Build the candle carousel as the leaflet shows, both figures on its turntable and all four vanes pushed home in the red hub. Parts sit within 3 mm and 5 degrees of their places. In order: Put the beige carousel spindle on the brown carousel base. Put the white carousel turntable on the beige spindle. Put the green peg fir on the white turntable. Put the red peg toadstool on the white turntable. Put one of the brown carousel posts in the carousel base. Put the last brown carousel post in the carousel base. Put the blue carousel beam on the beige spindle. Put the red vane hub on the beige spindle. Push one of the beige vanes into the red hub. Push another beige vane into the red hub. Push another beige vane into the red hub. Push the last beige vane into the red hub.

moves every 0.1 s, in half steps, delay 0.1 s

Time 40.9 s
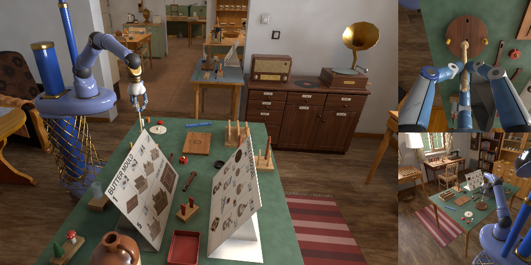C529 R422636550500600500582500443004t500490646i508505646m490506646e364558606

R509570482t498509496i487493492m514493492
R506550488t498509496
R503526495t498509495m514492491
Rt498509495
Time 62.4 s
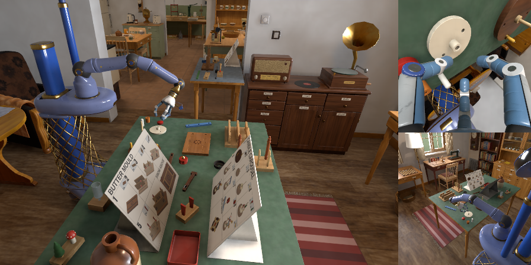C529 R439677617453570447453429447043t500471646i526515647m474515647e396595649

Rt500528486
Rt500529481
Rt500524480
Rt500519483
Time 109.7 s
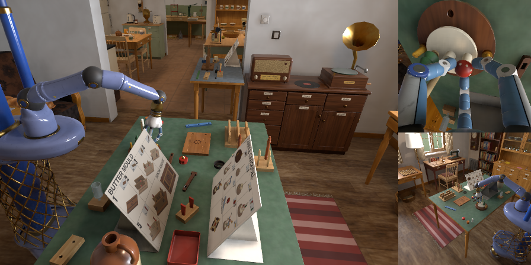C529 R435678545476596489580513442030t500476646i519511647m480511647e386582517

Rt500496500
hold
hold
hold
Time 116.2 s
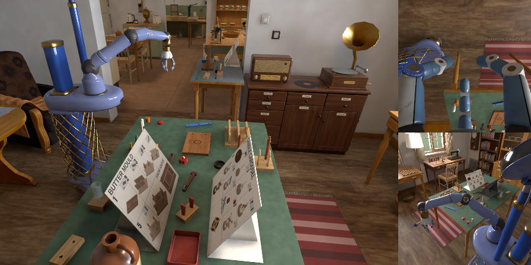C529 R437637755500600500582500443044t500470646i526515647m474515647e386565693

B500512500
B500508500
hold
hold
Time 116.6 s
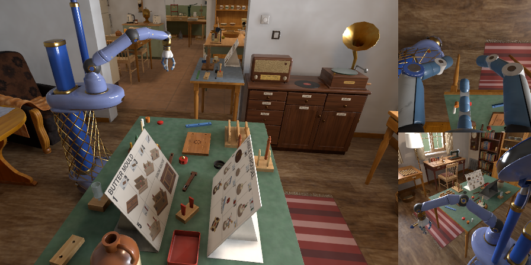C529 R437637760500600500582500443044t500470646i526515647m474515647e386565698

hold
B500502498
B500505493
B500508486
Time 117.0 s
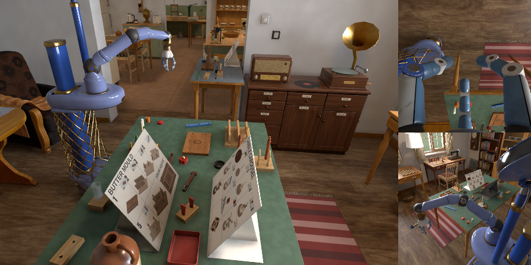C529 R437637760500600500582500443044t500470646i526515647m474515647e386565698

B500512480
B500516473
B500520467
B500523461
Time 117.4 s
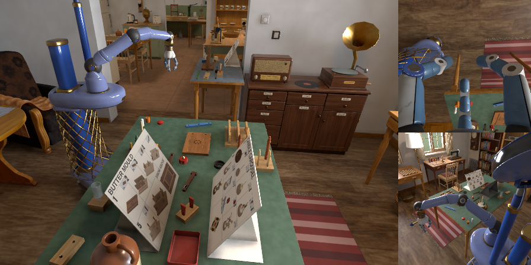C529 R443637757500600500578500438044t500470646i526515647m474515647e388565698

B501527455
B501531450
B501534444
B501536440
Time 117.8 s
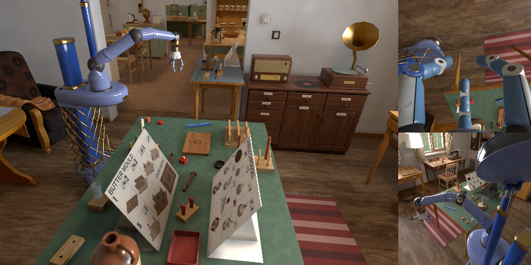C529 R455637750500600500569500428044t500470646i526515647m474515647e393565699

B502539436
B502542431
B502544427
B502545425
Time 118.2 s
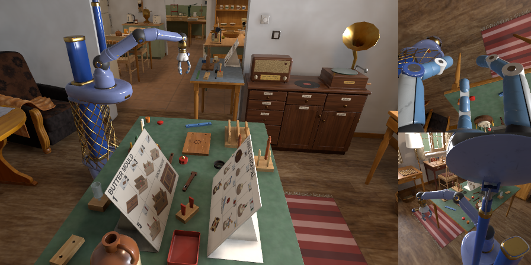C529 R471637736500600500553500415044t500470646i526515647m474515647e400565698

B502547423
B503548421
B503549419
B503550417
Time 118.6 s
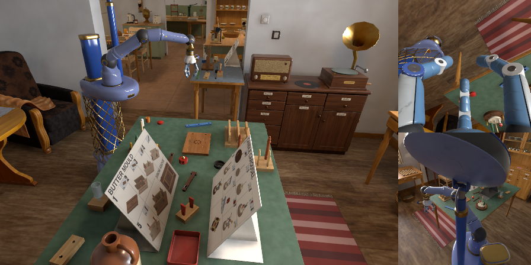C529 R485637716500600500532500405044t500470646i526515647m474515647e407565695

B503550417
B503550418
B503549418
B502548420
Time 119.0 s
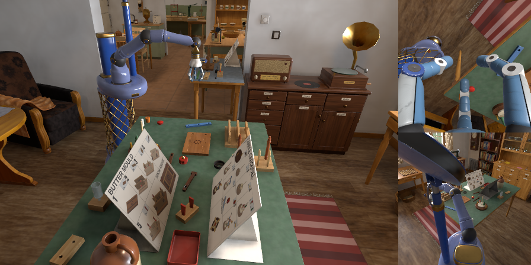C529 R495637690500600500507500400044t500470646i526515647m474515647e414565691

B502548421
B503547423
B503545426
B502543429
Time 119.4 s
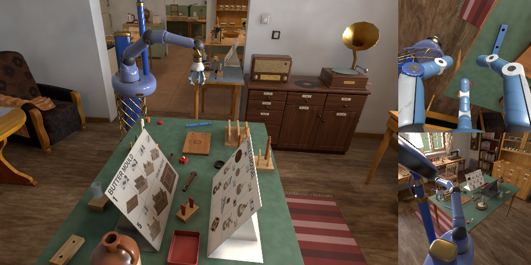C529 R498637665500600500483500402044t500470646i526515647m474515647e420565685

B501540433
B501538438
B501535442
B501532446
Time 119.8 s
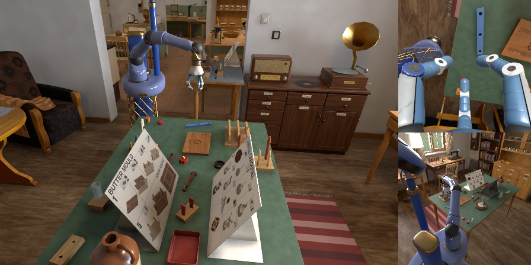C529 R496637643500600500463500407044t500470646i526515647m474515647e423565679

B501529452
B501526457
B500523463
B500519470
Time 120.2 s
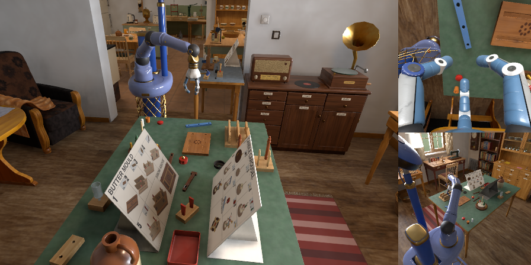C529 R491637628500600500449500414044t500470646i526515647m474515647e425565674

B500515476
B500511482
B500507488
hold
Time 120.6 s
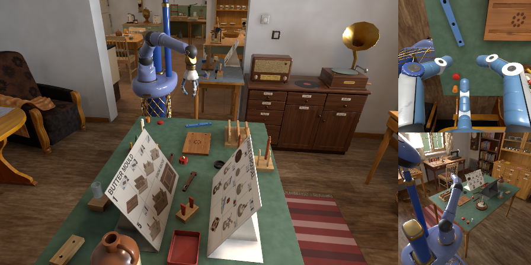C529 R488637620500600500442500418044t500470646i526515647m474515647e426565671

hold
hold
hold
hold
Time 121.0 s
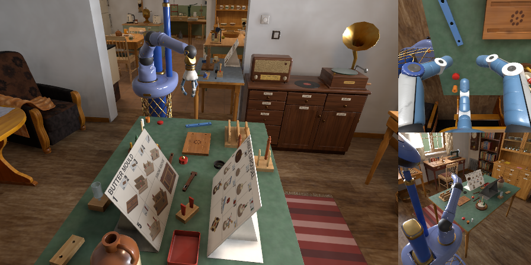C529 R487637619500600500442500419044t500470646i526515647m474515647e426565671

B500501500
B500503500
B500506500
B500509500
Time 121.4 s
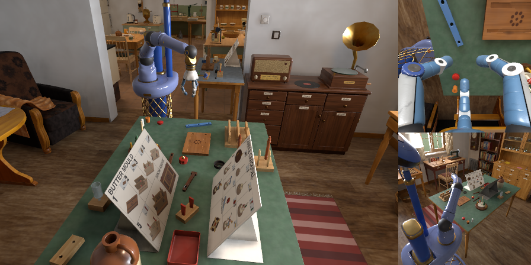C529 R488637619500600500442500419044t500470646i526515647m474515647e426565671

B500511500
B500514500
B500517500
B500519500
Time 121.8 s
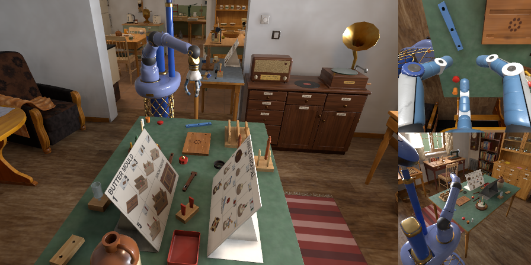C529 R494636619500600500442500419044t500470646i526515647m474515647e431565671

B500521500
B500524500
B500526501
B500528501
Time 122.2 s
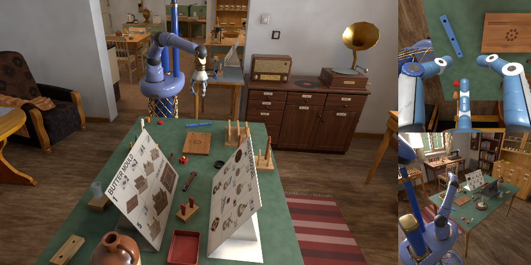C529 R504637618500600500442500419044t500470646i526515647m474515647e440565670

B500530500
B499533500
B499535500
B500537500
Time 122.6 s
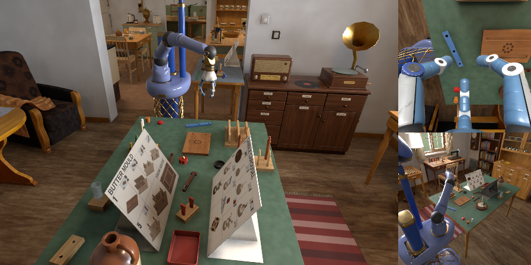C529 R518637617500600500442500419044t500470646i526515647m474515647e454565669

B500538500
B500540501
B500542501
B500544500
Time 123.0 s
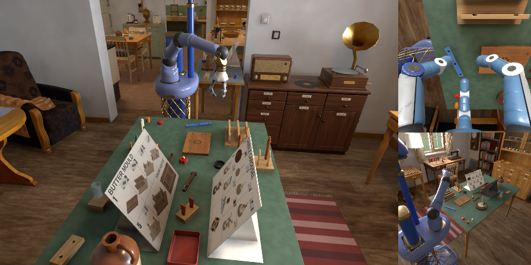C529 R535636615500600500442500419044t500470646i526515647m474515647e471565667

B500545500
B500546500
B500547501
B500548501
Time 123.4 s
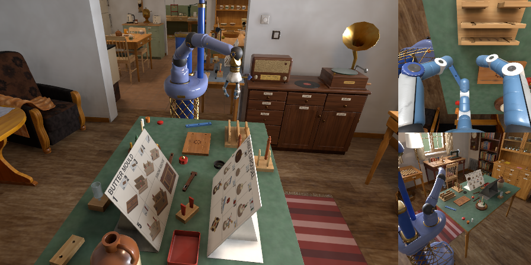C529 R555637613500600500442500419044t500470646i526515647m474515647e491565665

B499549500
B499550500
B500551501
B500551501
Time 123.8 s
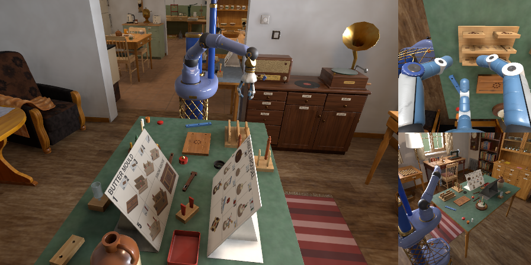C529 R577636612500600500442500418044t500470646i526515647m474515647e512565663

B500552500
B500552500
B500552501
B500552501
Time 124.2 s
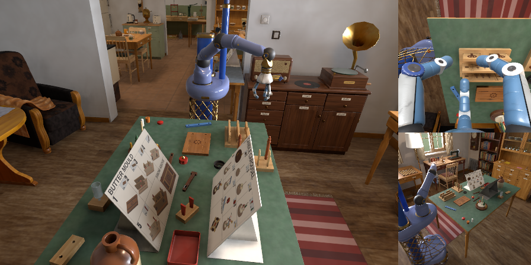C529 R600637610500600500442500418044t500470646i526515647m474515647e535565661

B500552500
B499552500
B499551500
B500550501
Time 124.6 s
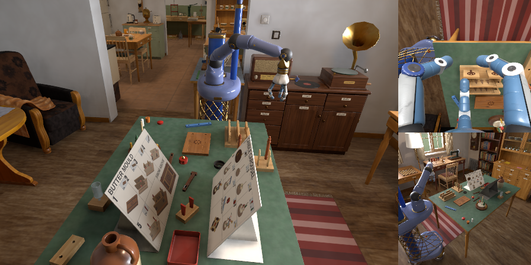C529 R624637608500600500442500418044t500470646i526515647m474515647e559565659

B500550501
B500550500
B500549500
B500547501
